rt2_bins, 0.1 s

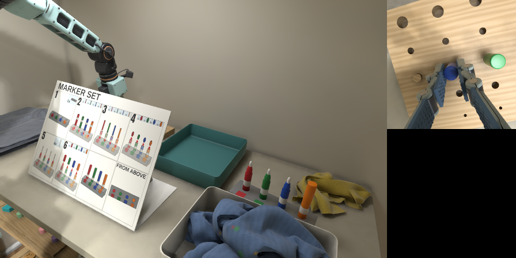R 686 203 66, 26 -2 -97, -6 -100 0, 20. Base. Camera -10 -490 494, 80 41 -44, 48 -87 6

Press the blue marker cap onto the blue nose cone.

0 128 128 136 128 128 128 234 128 128 128
